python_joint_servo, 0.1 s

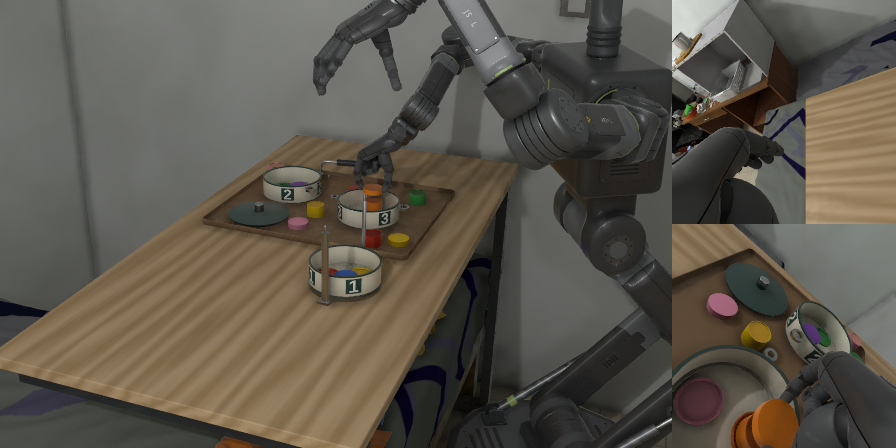R joints 92 69 -114 128 36 -73 98, 414 -309 74, 0 0 -100, 91 -41 0, 28, tips 15 17 124, 15 75 125, 7 45 62, -10 43 56, -22 42 50. L joints 107 44 -49 79 68 -109 25, 525 318 493, 0 0 -100, -100 0 0, 96, tips 15 12 123, 21 -106 124, 4 -106 125, -13 -107 122, -28 -104 102. Torso joints 281. Base. Camera 673 1602 832, -8 -91 -41, -100 9 1
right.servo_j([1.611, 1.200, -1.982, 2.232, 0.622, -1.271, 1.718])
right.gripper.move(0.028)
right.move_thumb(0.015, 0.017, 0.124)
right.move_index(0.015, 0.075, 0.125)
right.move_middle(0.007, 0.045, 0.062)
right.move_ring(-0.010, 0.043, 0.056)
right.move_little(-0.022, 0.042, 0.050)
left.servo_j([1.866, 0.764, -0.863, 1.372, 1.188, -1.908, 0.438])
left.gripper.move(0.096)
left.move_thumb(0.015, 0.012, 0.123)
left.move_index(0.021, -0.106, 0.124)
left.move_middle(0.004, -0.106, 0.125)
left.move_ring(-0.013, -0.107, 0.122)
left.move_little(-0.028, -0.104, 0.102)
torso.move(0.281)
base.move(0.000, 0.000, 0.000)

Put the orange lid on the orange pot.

right.servo_j([1.605, 1.196, -1.983, 2.225, 0.623, -1.265, 1.719])
right.gripper.move(0.013)
right.move_thumb(0.016, 0.035, 0.121)
right.move_index(0.017, 0.057, 0.121)
right.move_middle(0.007, 0.044, 0.063)
right.move_little(-0.021, 0.041, 0.051)
